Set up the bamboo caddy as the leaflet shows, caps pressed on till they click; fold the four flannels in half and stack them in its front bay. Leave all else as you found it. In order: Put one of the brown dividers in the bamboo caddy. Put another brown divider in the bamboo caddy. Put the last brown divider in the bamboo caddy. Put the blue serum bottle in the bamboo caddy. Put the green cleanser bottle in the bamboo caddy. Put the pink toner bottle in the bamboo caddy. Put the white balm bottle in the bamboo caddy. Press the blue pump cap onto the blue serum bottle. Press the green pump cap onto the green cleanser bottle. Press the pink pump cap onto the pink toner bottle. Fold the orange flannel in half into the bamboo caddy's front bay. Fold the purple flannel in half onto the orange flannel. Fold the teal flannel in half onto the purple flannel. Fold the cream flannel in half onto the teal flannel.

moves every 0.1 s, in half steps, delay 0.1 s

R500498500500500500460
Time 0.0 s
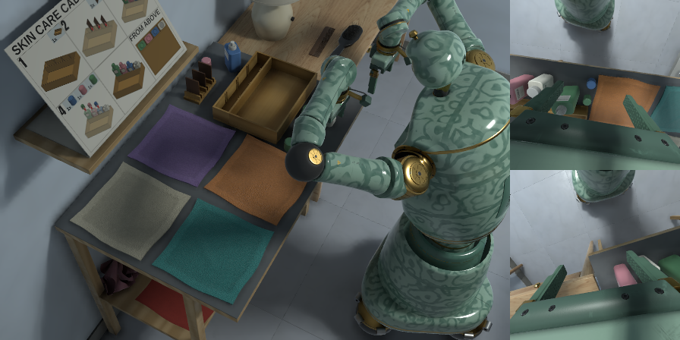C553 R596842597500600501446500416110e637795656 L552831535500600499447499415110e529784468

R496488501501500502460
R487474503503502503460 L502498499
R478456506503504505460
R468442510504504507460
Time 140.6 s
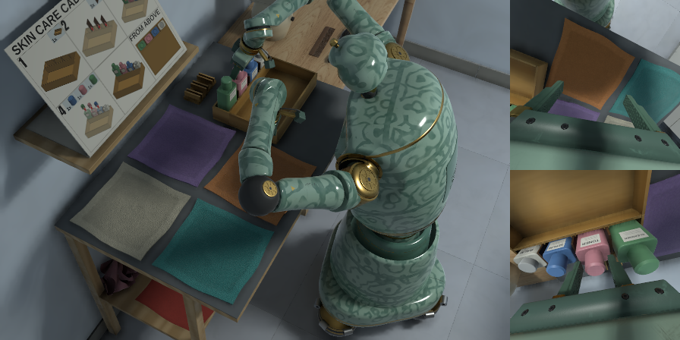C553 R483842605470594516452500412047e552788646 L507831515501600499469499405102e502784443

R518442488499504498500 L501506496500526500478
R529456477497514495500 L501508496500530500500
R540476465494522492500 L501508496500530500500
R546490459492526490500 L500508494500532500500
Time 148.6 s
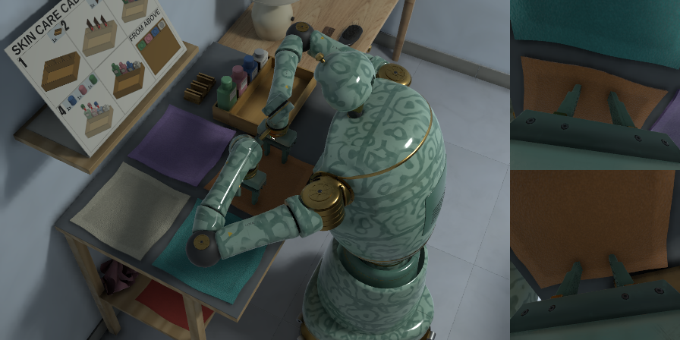C553 R515873542500600500414500550050e532812612 L493873503500600500414500550050e469831435

R500504500 L502504501
R500504500 L502506499
hold
L502504501
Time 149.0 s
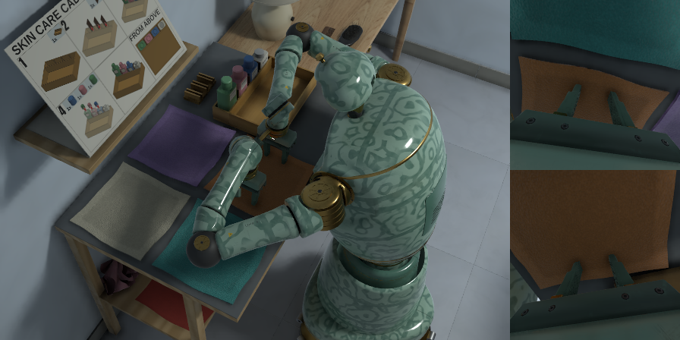C553 R515873542500600500414500550050e532812612 L493874503500600500414500550050e470831435

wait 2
R500504500500500500490 L501504498500500500490
R500504500500500500490 L501504498500500500490
R500504500500500500490 L500504500500500500490
R502504501500500500490 L500504500500500500490
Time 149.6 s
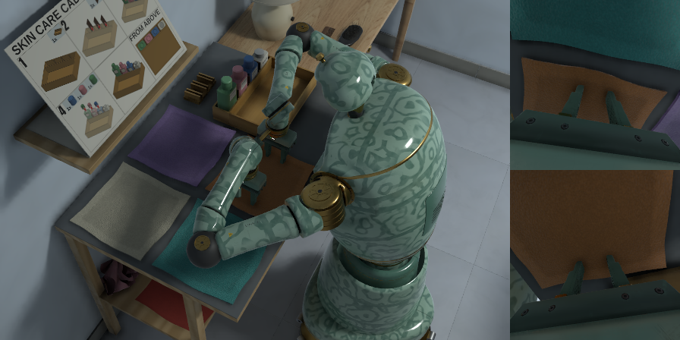C553 R514873542500600500414500550042e532812612 L494874503500600500414500550042e469831435

R502504501500500500490 L500504500500500500490
R502504501500500500490 L500504500500500500490
R500504500501500498490 L500504500499500502490
R500504500501500498490 L500504500499500502490
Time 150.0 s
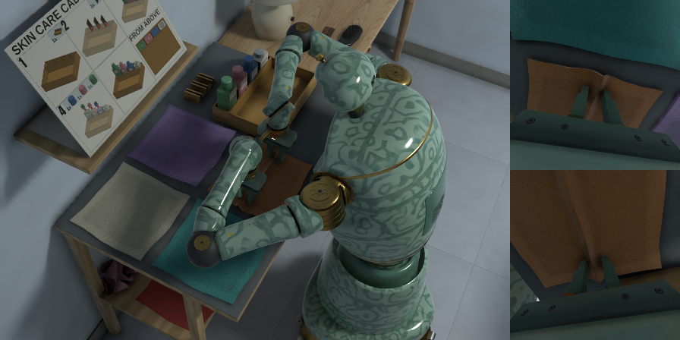C553 R515873542499600500414499550025e532812612 L494874503500600500414500550025e469831435

R500504500500500500490 L500504500500500500491
R502504501500500500492 L500504500500500500492
R502504501500500500492
R502504501500500500495
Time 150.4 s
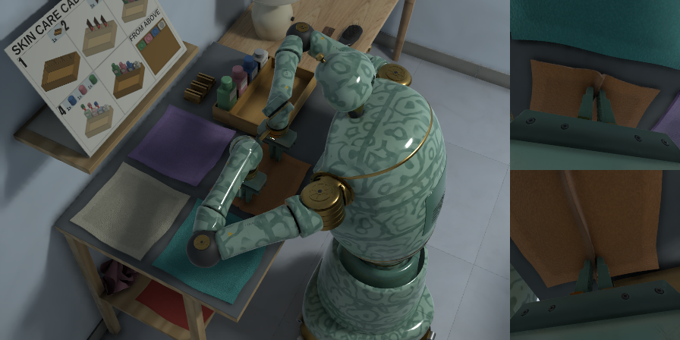C553 R515873542500600500414500550008e532812612 L494874503500600500414500550009e469831436

L500502500
hold
L500504500
hold
R500504500500502500490
hold
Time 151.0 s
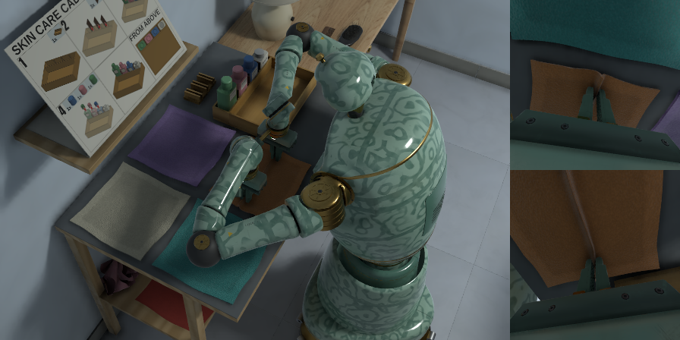C553 R515873542500600500414500550005e532812612 L494874503500600500414500550008e469831436

hold
L500504500
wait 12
L500506500
hold
R499506502 L500504500
hold
R499504502 L500504500
hold
hold
hold
hold
hold
hold
hold
hold
hold
hold
hold
L500506500
hold
L500504500
hold
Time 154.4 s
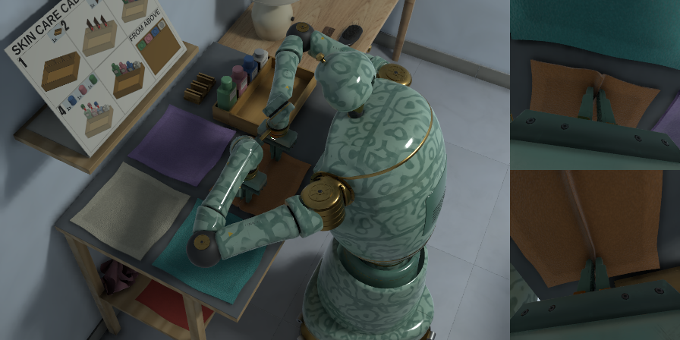C553 R515873542500600500414500551005e533812612 L494874503500600500414500550008e469831436

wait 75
L500500500
hold
hold
hold
hold
L500500500
hold
hold
hold
L500500500500500500508
hold
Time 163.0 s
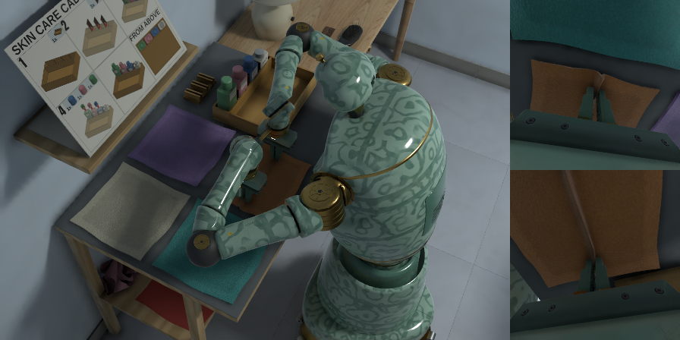C553 R515873542500600500414500551005e533812612 L494873503500600500414500550010e469831436

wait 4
L500502500
hold
hold
L500500500500500500492
L500500500500500500492
L500502500500500500493
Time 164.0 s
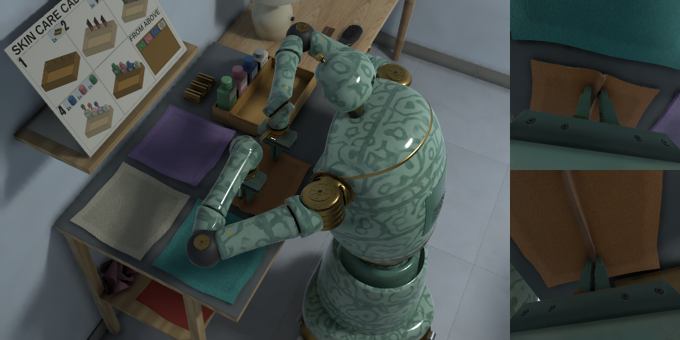C553 R515873542500600500414500551005e533812612 L494873503500600500414500550014e469831436

hold
hold
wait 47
R500492500 L500492500
R500480500 L500480500
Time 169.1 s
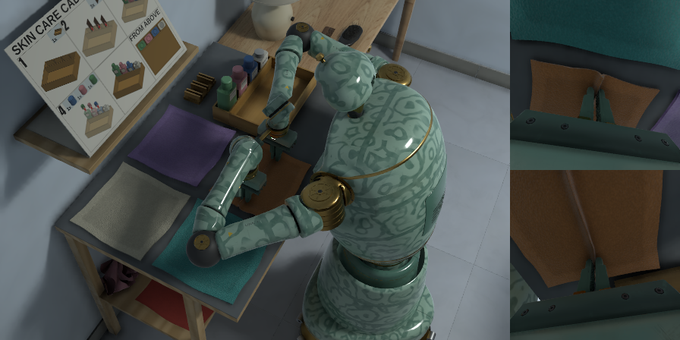C553 R515872542500600500414500551005e533812612 L493873503500600500414500550006e469830436

R500466500 L500466500
R500454500 L502456499
R500446500 L502448499
R502444501 L500446500
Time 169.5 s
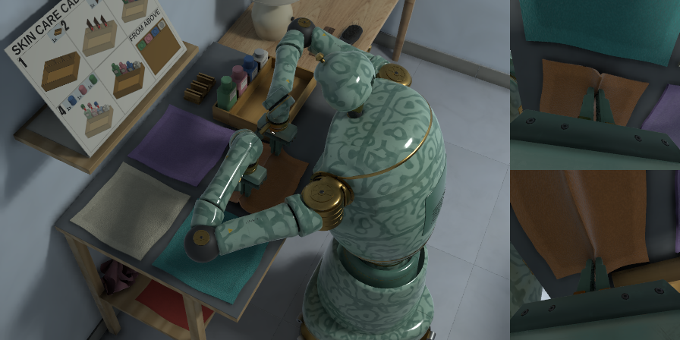C553 R514865542500600500414500551005e533808612 L493866503500600500414500550006e469825436

R500444500 L500442500
R500444500 L502444501
R498444501500498500500 L501444502
R495446505 L499444504
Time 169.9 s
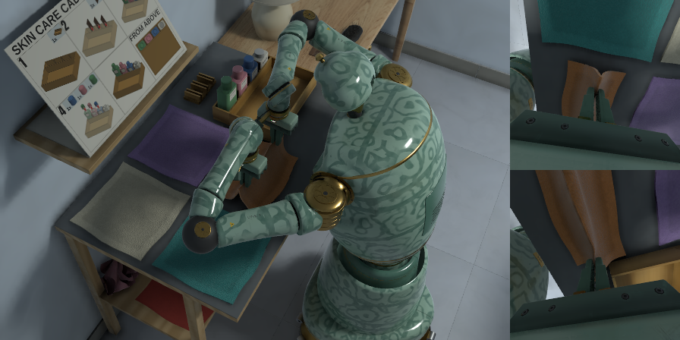C553 R514853542500600500414500551005e535800612 L493854503500600500414500550006e468815437

R490446508501496498500 L494444507501498498500
R487446511 L494446509e502468509
R486446513500496500500 L494446509500496500500
R486448515500496500500 L493446511500496500500e509450505
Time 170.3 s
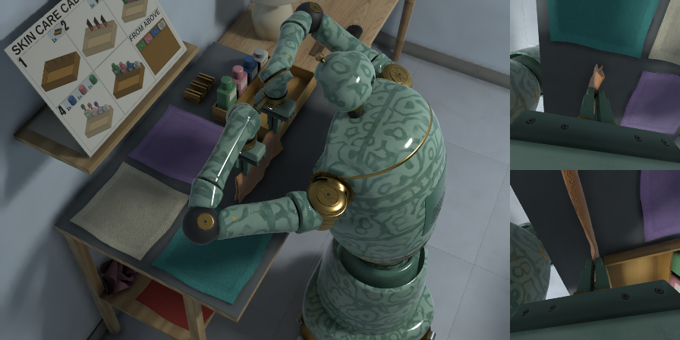C553 R512841544501600500413501549005e537793611 L492842504500600500413500549006e469807438

R486454513502496501500 L493452511500496500500e515440498
R487460509502496501500e505484495 L494458509e525430492
R492468508500496500500e509484498 L496468507500498500500e528432489
R494476507 L497474505e527444493
